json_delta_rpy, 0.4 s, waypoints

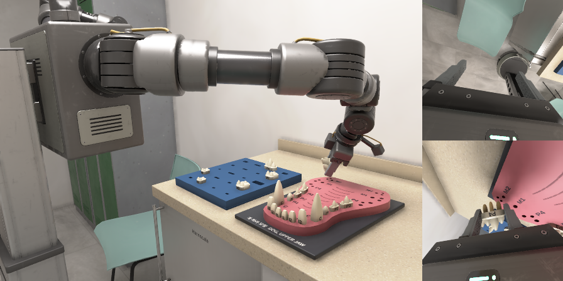R 647 -348 79, 27 52 -81, -77 -38 -50, 47. L 413 457 268, 0 0 -100, 0 -100 0, 110. Base. Camera -233 -853 400, 62 75 -23, 76 -65 -5

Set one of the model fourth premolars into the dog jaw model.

{"right": {"position": {"x": -15.6, "y": -16.3, "z": 0.5}, "rotation": {"roll": 9.6, "pitch": 11.6, "yaw": -6.5}, "grip": 0.34}, "left": {"position": {"x": 0.1, "y": 0.3, "z": -0.2}}}
